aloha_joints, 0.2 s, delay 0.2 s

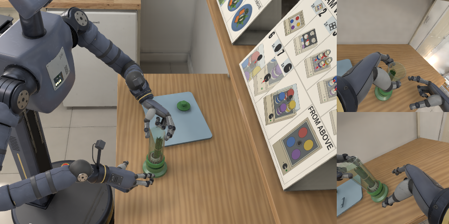R joints 0 57 -18 126 38 -35 85, 488 -186 104, 25 78 -58, 95 -30 0, 96, tips 15 -9 124, 23 101 126, 6 102 125, -10 40 66, -22 39 59. L joints 39 17 -49 118 18 -69 95, 521 -78 186, 15 -80 -58, -98 -18 0, 52, tips 16 -13 124, 24 -80 125, 7 -80 125, -10 -43 56, -22 -41 51. Torso joints 727. Base. Camera 730 -928 1175, -14 70 -70, 96 27 7
[0.677, 0.301, -0.855, 2.060, 0.318, -1.207, 1.666, 0.55, 0.016, -0.013, 0.124, 0.024, -0.080, 0.125, 0.007, -0.080, 0.125, -0.010, -0.043, 0.056, -0.022, -0.041, 0.051, 0.001, 1.002, -0.323, 2.201, 0.656, -0.603, 1.478, 0.99, 0.015, -0.009, 0.124, 0.023, 0.101, 0.126, 0.006, 0.102, 0.125, -0.010, 0.040, 0.066, -0.022, 0.039, 0.059, 0.727, 0.000, 0.000, 0.000]

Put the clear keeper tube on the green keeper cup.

[0.675, 0.301, -0.856, 2.057, 0.317, -1.205, 1.665, 0.39, 0.015, -0.024, 0.122, 0.023, -0.074, 0.125, 0.007, -0.074, 0.124, -0.010, -0.044, 0.056, -0.021, -0.042, 0.051, 0.073, 1.024, -0.372, 2.188, 0.705, -0.614, 1.429, 0.90, 0.015, -0.004, 0.124, 0.024, 0.100, 0.125, 0.006, 0.097, 0.125, -0.010, 0.040, 0.066, -0.021, 0.039, 0.059, 0.727, 0.000, 0.000, 0.000]
